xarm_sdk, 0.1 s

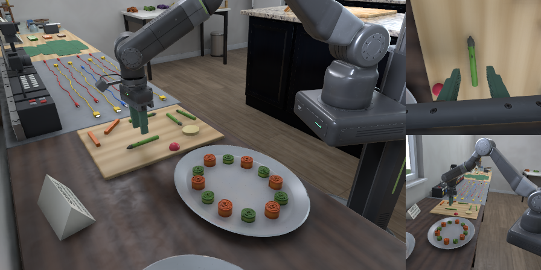R 706 15 71, 0 0 -100, 49 -87 0, 41. Camera 631 793 461, -12 -87 -49, -99 15 -2
arm.set_servo_cartesian([705.6, 14.8, 70.6, -179.9, -0.3, 29.4])
arm.set_gripper_position(315)

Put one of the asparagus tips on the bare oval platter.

arm.set_servo_cartesian([705.3, 15.0, 63.9, -179.9, -0.3, 29.4])
arm.set_gripper_position(184)
